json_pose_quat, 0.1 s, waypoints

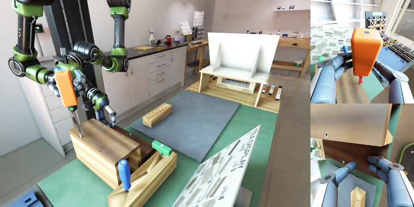R 384 -177 101, 53 -6 -85, -84 -15 -51, 26, tips 0 -22 145, 12 22 147, -12 21 147. L 414 -330 329, 78 -49 -39, -53 -84 -1, 35, tips 0 27 144, 12 -25 145, -12 -25 145. Base. Camera 932 -538 534, -55 70 -46, 79 61 -1
{"right": {"position": [0.384, -0.177, 0.101], "rotation": [0.156, -0.724, 0.632, -0.228], "gripper": 0.026, "thumb": [0.000, -0.022, 0.145], "index": [0.012, 0.022, 0.147], "middle": [-0.012, 0.021, 0.147]}, "left": {"position": [0.414, -0.330, 0.329], "rotation": [0.148, 0.799, -0.236, 0.533], "gripper": 0.035, "thumb": [0.000, 0.027, 0.144], "index": [0.012, -0.025, 0.145], "middle": [-0.012, -0.025, 0.145]}, "base": [0.000, 0.000, 0.000]}

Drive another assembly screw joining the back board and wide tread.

{"right": {"position": [0.383, -0.180, 0.093], "rotation": [0.151, -0.723, 0.635, -0.228], "gripper": 0.042, "thumb": [0.000, -0.022, 0.146], "index": [0.012, 0.021, 0.147], "middle": [-0.012, 0.052, 0.150]}, "left": {"position": [0.414, -0.330, 0.321], "rotation": [0.148, 0.801, -0.241, 0.528], "gripper": 0.019, "thumb": [0.000, -0.013, 0.124], "index": [0.012, 0.010, 0.129], "middle": [-0.012, 0.011, 0.128]}}
